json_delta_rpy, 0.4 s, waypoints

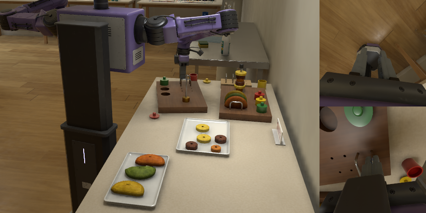R 397 -263 70, 1 0 -100, 92 38 1, 5. L 409 459 217, 0 0 -100, 65 -76 0, 28. Base. Camera -1322 -777 649, 86 32 -39, 35 -94 1

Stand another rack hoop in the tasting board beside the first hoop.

{"right": {"position": {"x": -0.9, "y": -0.1, "z": -8.5}, "grip": 0.00}, "left": {"position": {"x": 0.1, "y": 0.1, "z": -0.1}, "rotation": {"roll": 0.1, "pitch": 0.0, "yaw": 0.0}}}
